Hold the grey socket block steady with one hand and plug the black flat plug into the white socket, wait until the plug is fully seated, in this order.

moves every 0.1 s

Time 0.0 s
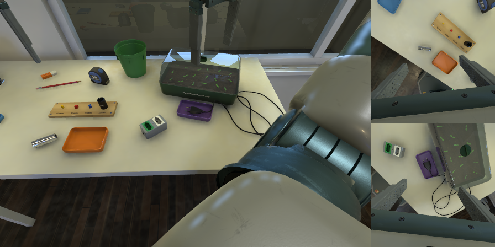C551 R518566366500600500569500573128e600496343 L396564340500600500569500572128e381531264

R500499498500500500460 L500499498
R497505498500497500460
R491515498500493500460
R484531497500487500460
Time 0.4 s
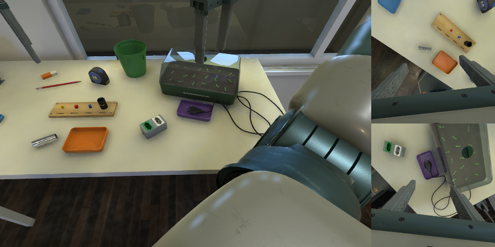C551 R517569366500600500566500575072e599496344 L396563340500600500569500572128e381531264

R479548497500481500460
R478561497500476500485
R479567497501475501500
R483570497501475501500
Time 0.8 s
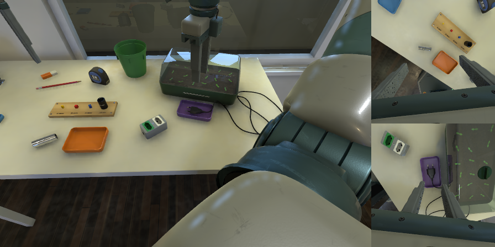C551 R510588366501600500545500589042e593500352 L396564340500600500569500572128e381531264

R487571496501475501500
R492565497500479501500
R496553497500486501500
R498535498
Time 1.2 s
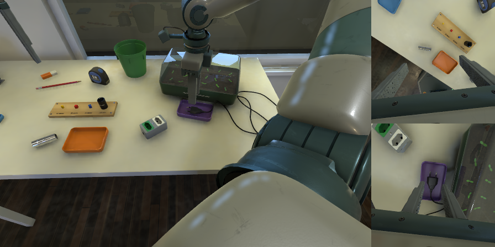C551 R508608365501600500525500597042e586507360 L396564340500600500569500572128e381531264

R500518498
hold
hold
hold
R500499499
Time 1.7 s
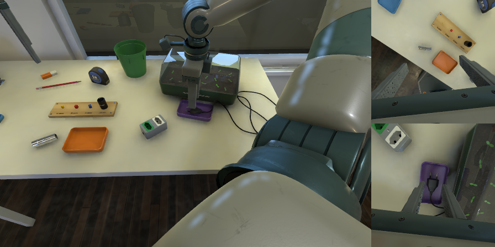C551 R508611365500600500524500597042e585509362 L396563340500600500569500572128e381531264

hold
hold
R500498498
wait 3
R500500498
R500509498500499500500
R500519499
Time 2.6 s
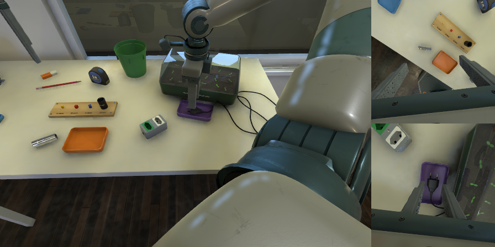C551 R507611365500600500524500597042e585509362 L396564340500600500569500572128e381531264

R500526499
R500527499
R500522499
R500515499
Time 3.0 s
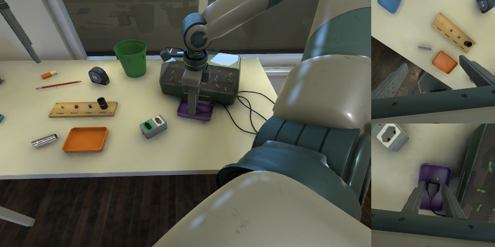C551 R507620365500600500524500597042e582512365 L396564340500600500569500572128e381531264

R500508499
hold
hold
R500499499500500500460
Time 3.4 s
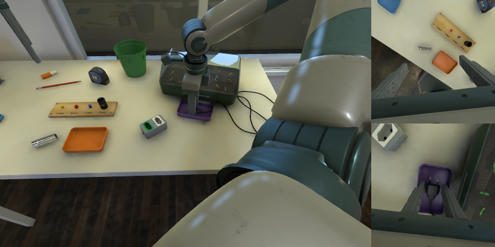C551 R507622365500600500524500597042e581513366 L396564340500600500569500572128e381531264

R500499498500500500460
R500499499500500500466
hold
hold
hold
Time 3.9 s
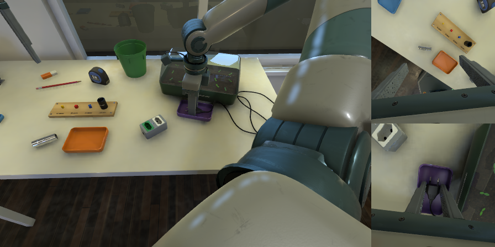C551 R507623365500600500524500597034e581513366 L396564340500600500569500572128e381531264

R500485498499502500500 L510495496502500500460e499495498
R499470497497505501500 L521491492503501500460e496488492
R497451493490514502500 L537484487506501500460e493475485
R493438489481524503500 L549480482507501501460e494463480
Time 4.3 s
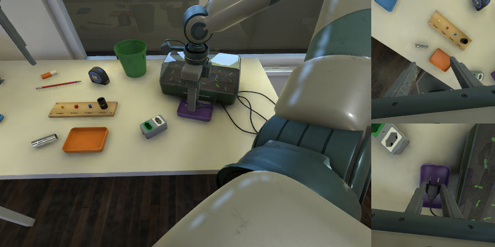C551 R507613364498600494532506595034e585511363 L403561338500600504569498572067e380528261

R489436485474531504500 L558477480509501500460e497453477
R486440483470536505500 L562477480509502500480e502448477
R484448482468538505500 L563477480509502499500e506455482
R482453483468539505500 L564478480510502499500e508465488
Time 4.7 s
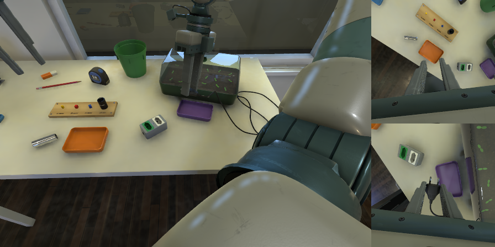C551 R502595360485593466563535569034e592513360 L422554332498599514571491570032e380512254

R480457483468539505500 L564478481511502499500
R478459484468539506500 L564478482512502500500
R476460484468539506500 L565478483513503500500
R476463484469537506500e527546495 L564480485513503500500
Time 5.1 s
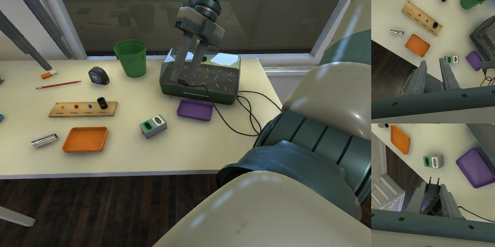C551 R495582355461576448580556521034e599521358 L442547327498596527572483567032e383504252

R479469487474530505500e522547497 L553484488512503500500
R483477489481523503500e517549499 L540489491509502500500
R486483491486517502500e511549501 L528492494507501499500
R488487492489514502500e509537499 L523494496507501499500
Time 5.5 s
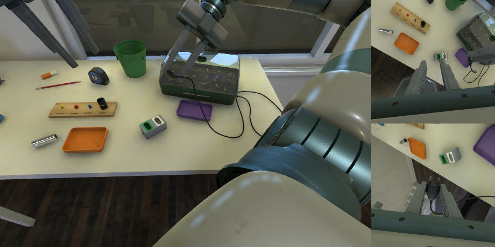C551 R489575352444563446579559486034e606536357 L455544325499593537574476563032e387499253

R489487492489512502500e508516496 L522494496507501500500
R488486492489513502500e508492492 L524494496507502500500
R478478486484519503500e510483489 L535495500514503501500
R466470481479526504500e510486489 L545498505521504501500
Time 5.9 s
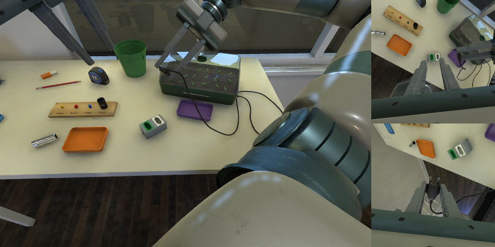C551 R484570349433554448574558465034e608538355 L464542325499588547575470559032e390496253

R461468478480525504500e505507497 L543503510525505501500
R465473479486518503500e496524507 L531507513523504501500
R475482484492510502500 L516507511515503500500
L506504507508502500500
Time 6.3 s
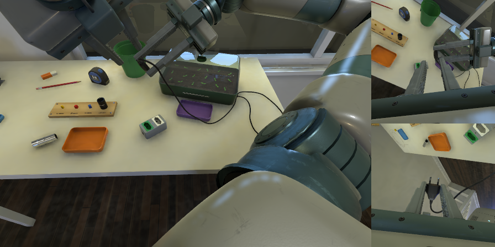C551 R474562344422544455563552443034e608541355 L473544329500575566578459548032e393495256

hold
hold
hold
hold
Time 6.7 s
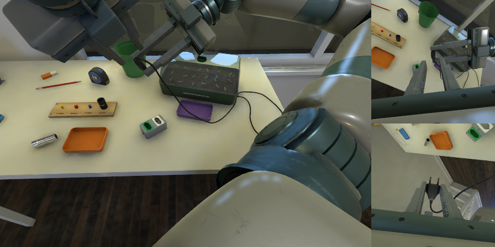C551 R473562343422543455562552442034e608543356 L474544329500574567578458546032e393495256

R500499499
hold
L499499497
hold
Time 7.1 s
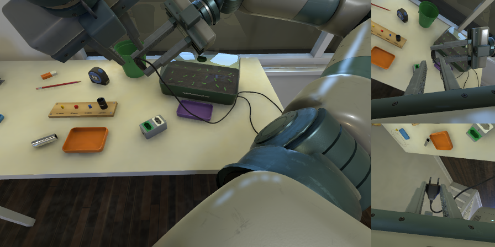C551 R473562343422543455562552442034e608543356 L474544329500574567578458546032e393495256

L500498497
hold
hold
hold
L500508505501500499500
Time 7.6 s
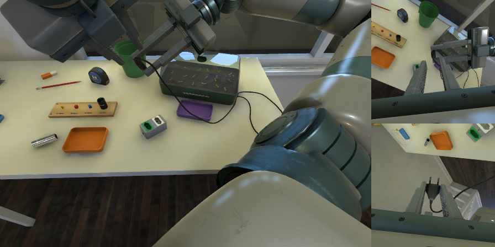C551 R473562343422543455562552442034e608543356 L474544329500574567578458546032e393495256

L500517513502501499500
L500528523502501499500
L500533528503501498500
L500532527
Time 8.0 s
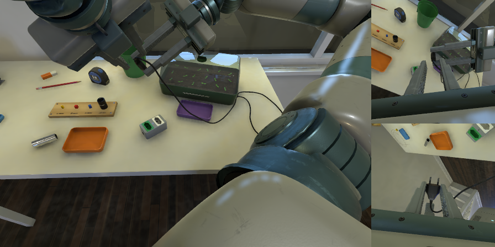C551 R473562343422543455562552442034e608543356 L474550334502573568578457545032e393501260

L500527523
L500518516
L501511510
hold
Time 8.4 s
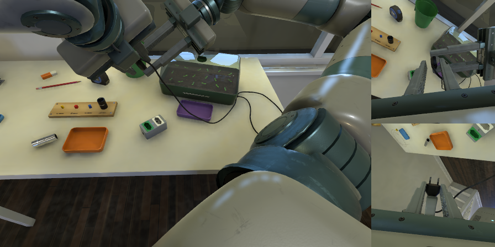C551 R473562343422543455562552442034e608543356 L474559342503572569577455544032e393508264

L500502501
hold
L500500499500500500468
L500499499
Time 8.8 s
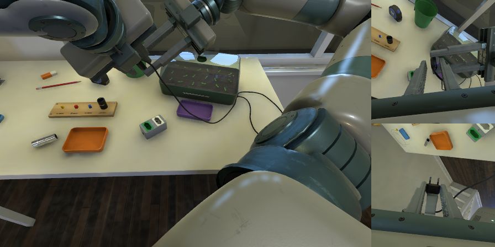C551 R473562343422543455562552442034e608543356 L474560342503572569577455544030e393508265

hold
hold
L499499498
hold
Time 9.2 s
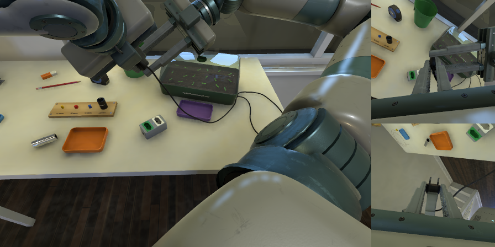C551 R473562343422543455562552442034e608543356 L474560343503572569578455544013e393508265

hold
hold
hold
R501498499500500500526
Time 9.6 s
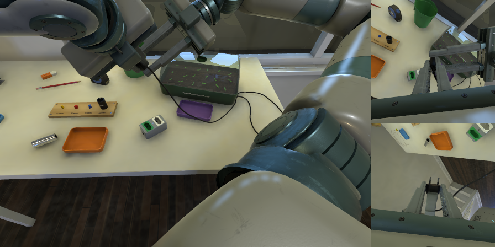C551 R473562343422543455562552442034e608543356 L474560343503572569578455544013e393508265

hold
hold
R500499498
hold
R506496501
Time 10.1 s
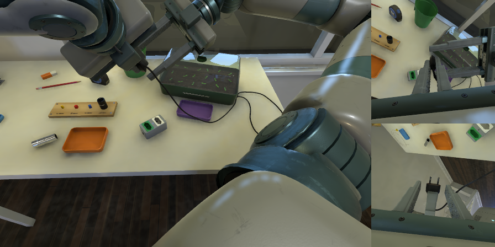C551 R473561343422543455562552442060e608543356 L474560342503572569578455544013e393508265

R515491507500500500540
R517490510501498499540
R512493511501495498540
R506499508501492497500
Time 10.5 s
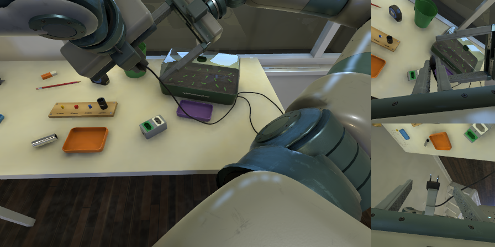C551 R477559346423544454564552443102e610537354 L474559343503572569578455544013e393508265

R501503510501491496500e469580531
R500505511501492496500e460585531
R498504511502492496500e455574529
R498505510502492495500e457550524
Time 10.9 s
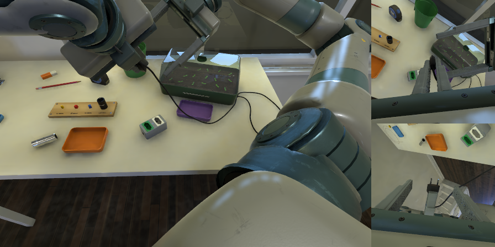C551 R477560349430547447571550450102e600560362 L474560342503572569577455544013e393508265

R497505508502490495500 L500500498
R495512506503484492500 L501505500497500500500e504500503
R492519505504477489500 L502511503494501501500
R489528504505471486500 L503521506489501501500
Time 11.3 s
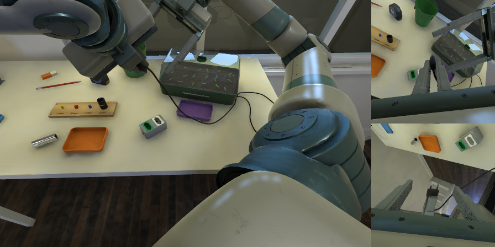C551 R476564352442554438581545463102e583572370 L474561343503574567578456545013e394508266

R487534503506465484500e404516529 L505533509484501501500
R488538501506463483500e410500524 L506542510480501501500
R489540499507463482500e420487519 L506545510478501501500
R491540498507464483500e433478514 L506544508477501501500
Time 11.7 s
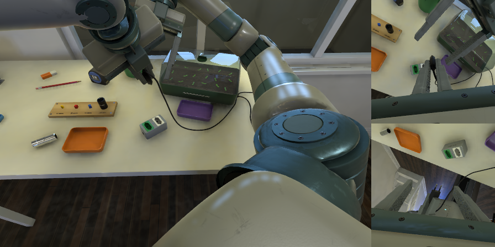C551 R472576353480564426595530500102e555575378 L476573346502586551579467552013e400513272

R492540496506468485500e447469511 L506540505479501501500
R494539496505471487500e456460509 L504537503481501501500
R495539496505474488500e461458506 L503535501482501501500
R498546494505474488500e458466503 L502539500480501501500
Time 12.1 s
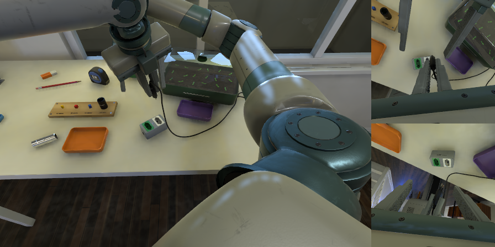C551 R470589352516569429593514535102e539564382 L477586348502595530580481557013e407520279

R499556492506473487500e452476500 L502544498477501501500
R502557489505478490500e460487499 L502542497478501501500
R504548489504485493500e474493498 L501535496481501501500
R505529492e489496499 L501521496488501501500
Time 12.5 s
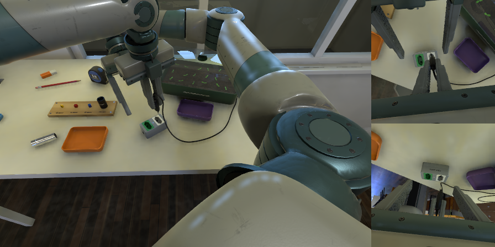C551 R470603350540568439583502556102e527557382 L478597348501600508580494559013e415529285

R504514494
hold
R500501498
hold
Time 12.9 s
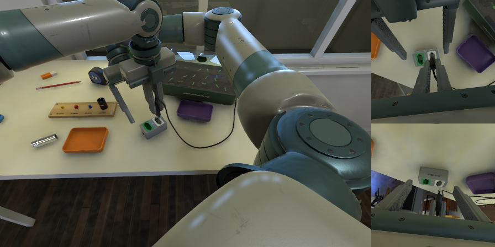C551 R471610349543568441580500559102e526557382 L478602347500600500581499559013e417532287

R500499499500500500500
R500499499
hold
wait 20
R502508495500500500497e499499500 L500499499
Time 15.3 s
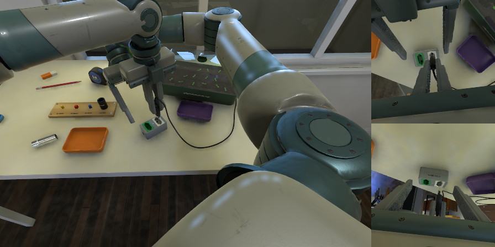C551 R471610349543568441580500559102e526557382 L478602347500600501581499559013e417532287

R504517493e501499500 L500500499500499500500
R506524490e501503500 L499500499
R506525490e502506500 L499500498499499501500
R506521491 L499500498
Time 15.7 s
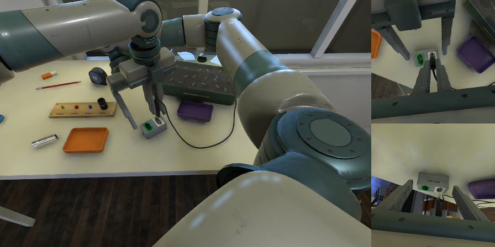C551 R472617347544568441580500560099e527558382 L478603348500600500580500560013e417532287

R504515494
R503508496
hold
hold
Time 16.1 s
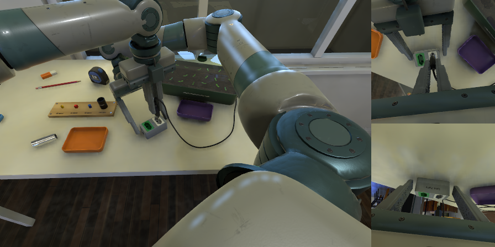C551 R473620345544568441580500559099e528559382 L478602347500600499580501560013e418532287

R500499498500500500460
R500499499500500500460
R500499499500500500460
R500499499500500500490
R500499499500500500490
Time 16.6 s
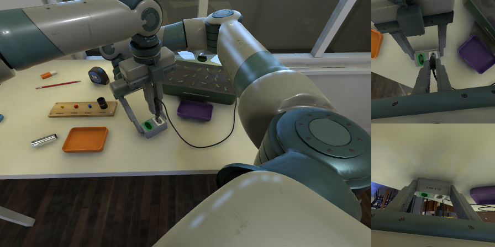C551 R473620345544568441580500559079e528559382 L478602347499600499580501560013e418532287

R500499499500500500490
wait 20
L501504499501500499500
L502510499
L502515499
L501516499
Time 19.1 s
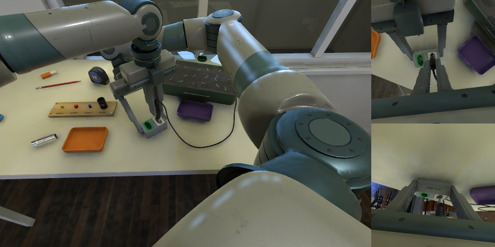C551 R473620345544568441580500559079e528559382 L478605348500600500580500560013e418534287

L501514499
R500499498 L500512498
L500510498
L500509498
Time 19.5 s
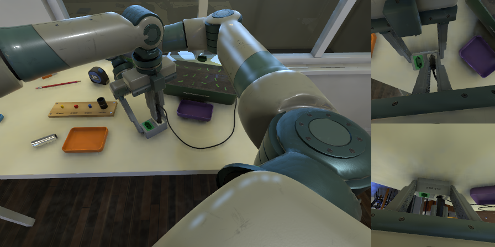C551 R473620345544568441580500559079e528559382 L478610347500600500580500560013e417536288

hold
R500499498500500500500
hold
hold
L500505500
